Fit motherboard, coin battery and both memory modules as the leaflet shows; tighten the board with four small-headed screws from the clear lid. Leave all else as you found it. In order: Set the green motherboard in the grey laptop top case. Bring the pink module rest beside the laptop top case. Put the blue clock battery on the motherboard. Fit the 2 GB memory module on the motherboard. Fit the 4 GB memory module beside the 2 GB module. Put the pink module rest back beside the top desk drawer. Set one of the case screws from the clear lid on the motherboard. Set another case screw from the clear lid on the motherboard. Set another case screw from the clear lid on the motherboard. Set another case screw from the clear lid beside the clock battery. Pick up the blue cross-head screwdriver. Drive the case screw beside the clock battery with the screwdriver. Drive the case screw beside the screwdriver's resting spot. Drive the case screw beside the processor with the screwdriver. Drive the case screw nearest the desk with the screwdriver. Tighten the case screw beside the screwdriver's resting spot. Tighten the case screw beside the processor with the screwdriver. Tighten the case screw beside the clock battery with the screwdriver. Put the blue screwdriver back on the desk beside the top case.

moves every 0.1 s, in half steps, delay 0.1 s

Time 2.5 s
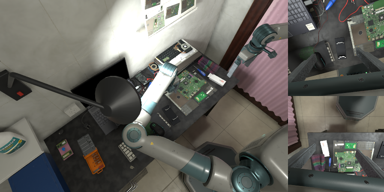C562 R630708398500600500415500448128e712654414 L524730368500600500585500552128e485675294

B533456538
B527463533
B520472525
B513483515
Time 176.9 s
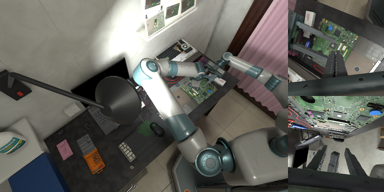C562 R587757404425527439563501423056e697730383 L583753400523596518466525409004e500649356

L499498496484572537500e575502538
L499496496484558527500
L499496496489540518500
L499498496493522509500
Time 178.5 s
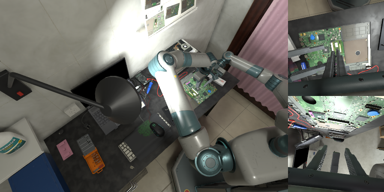C562 R590756406426528439563501423056e697730383 L584753398500600499420500440004e515648364

R568484553517500481500 L518540440
R570488553525500469500 L522548427
R570492551534500460500e526416524 L525552423
R568494551539500453500e522408525 L524554425
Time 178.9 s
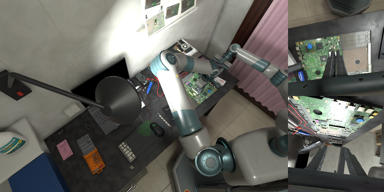C562 R602754415430543443563501423056e701721386 L587761388500600500420500440004e517649365

R570496553540500450500e520408521 L518554440500500500500
R570496555540500450500e513412518 L513552455
R572496555540500450500 L506540477
R573494557540500449500 L502528487
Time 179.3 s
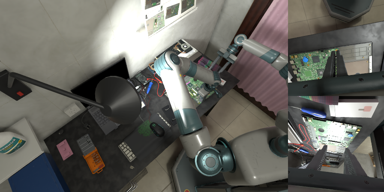C562 R614753425448574458564501423056e706705389 L590770378500600500420500440004e522653368

R572492555542500448500 L499514496
R572488555542500448500
R572486555540500450500
R570486555539500453500e489438508
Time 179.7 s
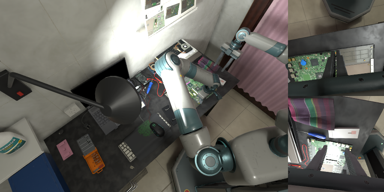C562 R628752436475595480563501423056e708692391 L591773377500600500420500440004e522656369

R559488547534500460500e489450508
R545488535525500467500
R525492518515500481500 L500498498
R511496506
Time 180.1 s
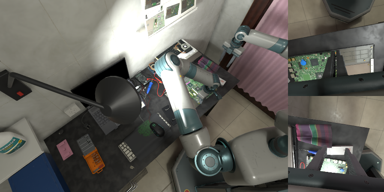C562 R638750444498600498563500423056e707683392 L591773377500600500420500440004e522656368

R504498499
hold
hold
hold
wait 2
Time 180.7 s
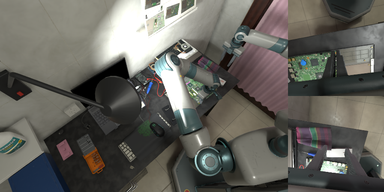C562 R639750444499600500563500423056e707682392 L591773377500600500420500440004e522656368

L497498496
hold
hold
L498498498
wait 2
L500506498
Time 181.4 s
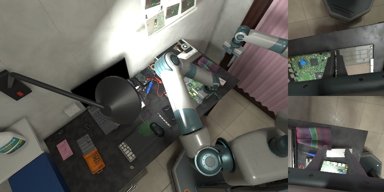C562 R639750444499600500563500423056e707682392 L590773377500600500420500440004e522656368

L500514500
L498524500
L498528502e508520509
L498526500502500500500
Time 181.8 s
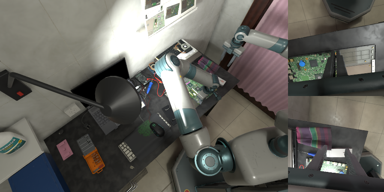C562 R639750444499600500563500423056e707682392 L590776378500600499420500440004e522658369

L498520500
L498514498
L498508498
L500504498
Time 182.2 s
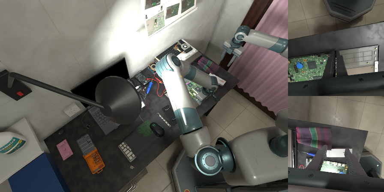C562 R639750444499600500564500423056e707681392 L590780378500600500420500440004e523660370

L500502498
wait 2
L499498496
L499494496
hold
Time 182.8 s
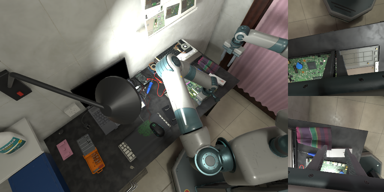C562 R639750444499600500563500423056e707681392 L590781378500600500420500440004e524661370

L501496496
hold
L501502496
L499502496
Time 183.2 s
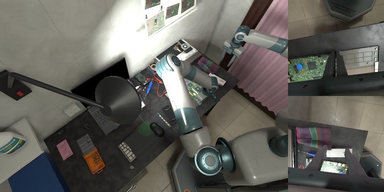C562 R639750444499600500563500423056e707681392 L591780378500600500420500440004e524661370

L497504496
hold
hold
hold
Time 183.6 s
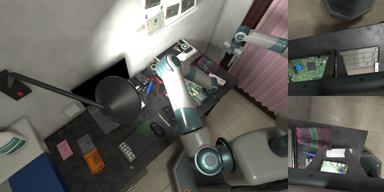C562 R639750444499600500563500423056e707681392 L590781377500600500420500440004e524661370

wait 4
L500500500
L500502500
L500502498
hold
hold
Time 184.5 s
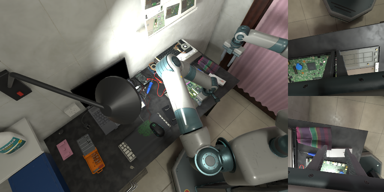C562 R639750444499600500563501423056e707681392 L590781378500600500420500440004e524661370

L500498498
L500496498
hold
hold
L497498496
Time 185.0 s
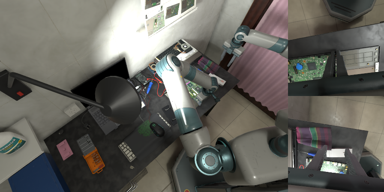C562 R639750444499600500564500423056e707681392 L591781378500600500420500440004e524661370

L497500496
L498502498
L500504498
hold
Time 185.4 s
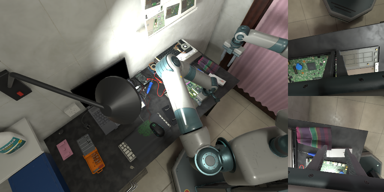C562 R639750444499600500563500423056e707681392 L590781378500600500420500440004e524661370

hold
L500498498
L500496498
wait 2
L499498496
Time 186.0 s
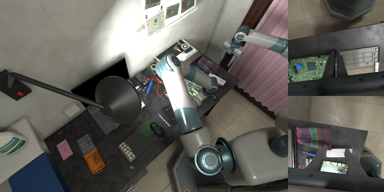C562 R639750444499600500563500423056e707681392 L590781378500600500420500440004e524661370

L499500496
L500502498
hold
L500502498
hold
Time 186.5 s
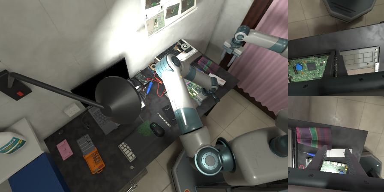C562 R639750444499600500563500423056e707681392 L591781377500600500420500440004e524661370

hold
L498498498
L498496498
hold
hold
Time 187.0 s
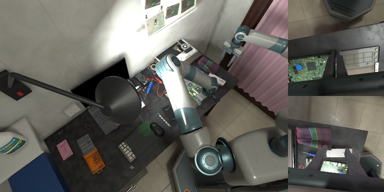C562 R639750444499600500563500423056e707681392 L590781378500600500420500440004e524661370

hold
L500500498
L500502498
hold
L500502498
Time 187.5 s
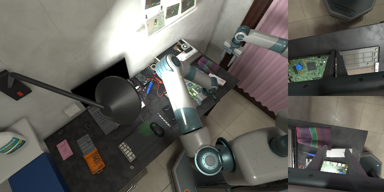C562 R639750444499600500563500423056e707681392 L590781378500600500420500440004e524661370

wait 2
L500498498
L500496498
hold
L497496496
L497498496
L498500498
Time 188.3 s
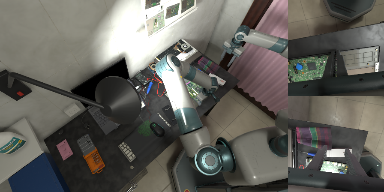C562 R639750444499600500563500423056e707681392 L590781378500600500420500440004e524661370

L500502498
L500502498
L500502498
hold
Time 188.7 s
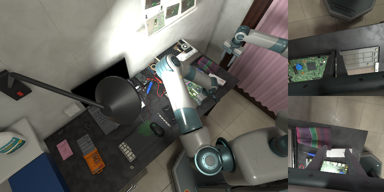C562 R639750444499600500563500423056e707681392 L590781378500600500420500440004e524662370

hold
L498498498
L498496498
hold
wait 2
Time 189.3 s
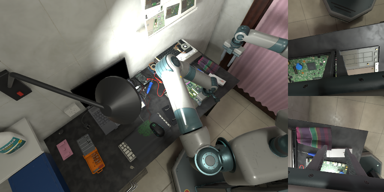C562 R639750444499600500563500423056e707681392 L590781378500600500420500440004e523662370

L500500498
L500502498
hold
L498502498
hold
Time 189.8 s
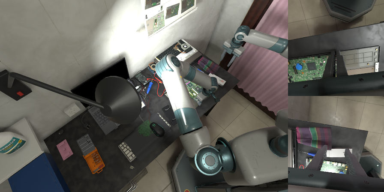C562 R639750444499600500563500423056e707681392 L590781378500600500420500440004e523662370

hold
L498498498
L498496498
L500496498
hold
L502498498
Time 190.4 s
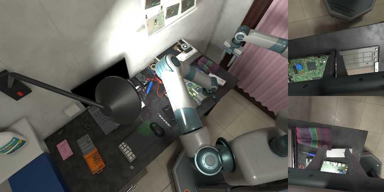C562 R639750444499600500563500423056e707681392 L590781378500600500420500440004e523662370

L500500498
L500502498
hold
L500502498
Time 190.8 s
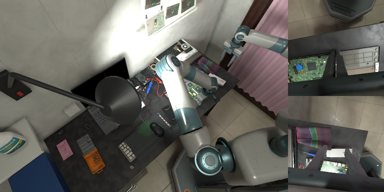C562 R639750444499600500564500423056e707681392 L590781378500600500420500440004e523662370

hold
hold
L500498498
L500496498
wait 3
L500500498
L500502498
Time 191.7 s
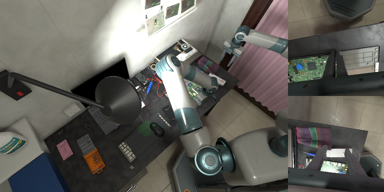C562 R639750444499600500563500423056e707681392 L591781378500600500420500440004e523662370

hold
L500502498
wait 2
L500500498500488500490e504500501
L500502498500476500500
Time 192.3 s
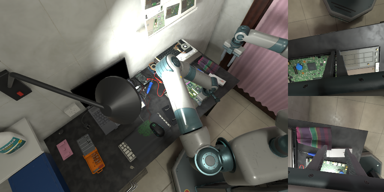C562 R639750444499600500563500423056e707681392 L591781378500600500420500439004e524662370

L500502500500468500500
L500504500500470500500
L500504500500478500500
L498504498500492500500
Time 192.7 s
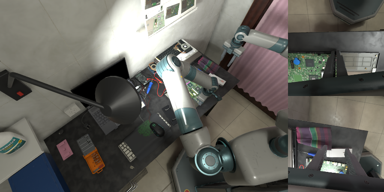C562 R639750444499600500563501423056e707681392 L591781378500600500432500426004e524662371

L498504498500512500500
L497504496500530500500
L495504497500540500500e498502500
L495504497500542500500
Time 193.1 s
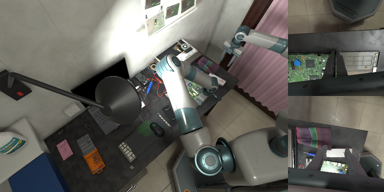C562 R639750444499600500563500423056e707681392 L591781378499600500426500432004e524662371

L497504496500530500500
hold
L497502496
L498500498
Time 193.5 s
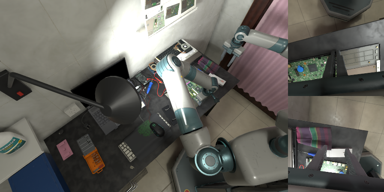C562 R639750444499600500563500423056e707681392 L590781378499600500416500445004e524661370

hold
hold
L498500498500500500509
hold
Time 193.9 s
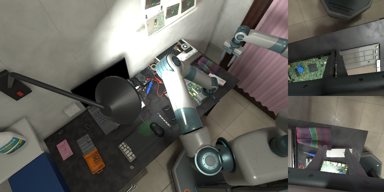C562 R639750444499600500563500423056e707681392 L590781378500600500416500445004e524661370

hold
L499500496500500500510
L499500496500500500505
L500498498500500500497
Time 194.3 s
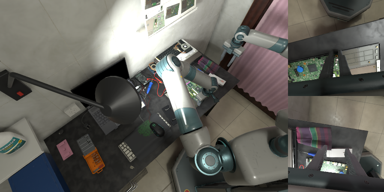C562 R639750444499600500563500423056e707681392 L590781378500600500416500445014e524662370

hold
hold
L500498498500500500497
hold
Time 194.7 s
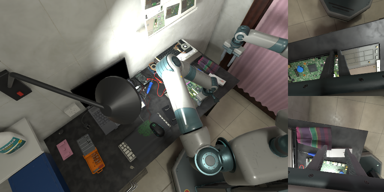C562 R639750444499600500563500423056e707681392 L590781378500600500416500445011e524662370

L500498498500500500503
hold
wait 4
L499494496
L499486496
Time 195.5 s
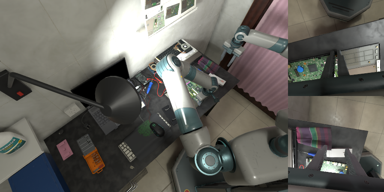C562 R639750444499600500563500423056e707681392 L590781378499600500416499445009e524662370

L498478498
L498470498
L500466498
L500470498
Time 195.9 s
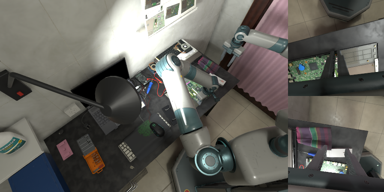C562 R639750444499600500563500423056e707681392 L590778378499600500416499445009e523659370

L500478498e499484496
L498488498
hold
hold
